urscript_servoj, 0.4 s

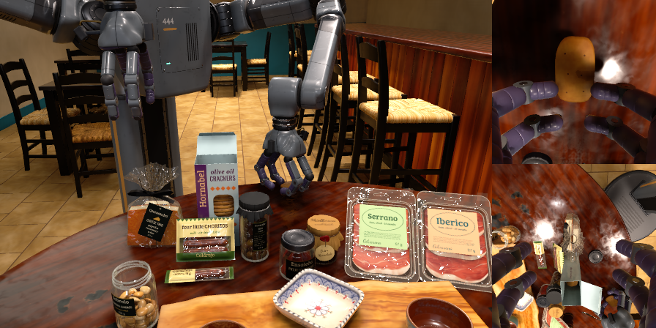R joints 35 114 -23 129 -66 88 72, 380 -335 325, 0 0 -100, -71 71 0, 109, tips 22 -64 176, 22 64 176, -22 64 176, -22 -64 176. L joints 104 25 -126 98 -81 58 62, 507 8 41, 0 0 -100, 100 -9 0, 36, tips 22 27 156, 22 -27 156, -22 -22 154, -22 22 154. Torso joints 634. Camera 1095 -758 500, -64 68 -37, 73 68 -2
servoj([0.6100, 1.9911, -0.4036, 2.2504, -1.1481, 1.5402, 1.2511]) # right
rq_move(70) # right
set_thumb([0.022, -0.064, 0.176]) # right
set_index([0.022, 0.064, 0.176]) # right
set_middle([-0.022, 0.064, 0.176]) # right
set_ring([-0.022, -0.064, 0.176]) # right
servoj([1.8083, 0.4339, -2.2058, 1.7149, -1.4058, 1.0159, 1.0742]) # left
rq_move(195) # left
set_thumb([0.022, 0.027, 0.156]) # left
set_index([0.022, -0.027, 0.156]) # left
set_middle([-0.022, -0.022, 0.154]) # left
set_ring([-0.022, 0.022, 0.154]) # left
set_torso([0.634])

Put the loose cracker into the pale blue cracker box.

servoj([0.6113, 1.9921, -0.4050, 2.2510, -1.1478, 1.5398, 1.2507]) # right
set_index([0.022, 0.065, 0.176]) # right
set_middle([-0.022, 0.065, 0.176]) # right
set_ring([-0.022, -0.065, 0.176]) # right
servoj([1.8081, 0.4439, -2.1879, 1.7132, -1.3799, 1.0294, 1.0364]) # left
rq_move(219) # left
set_thumb([0.022, 0.024, 0.154]) # left
set_index([0.022, -0.023, 0.154]) # left
set_middle([-0.022, -0.023, 0.154]) # left
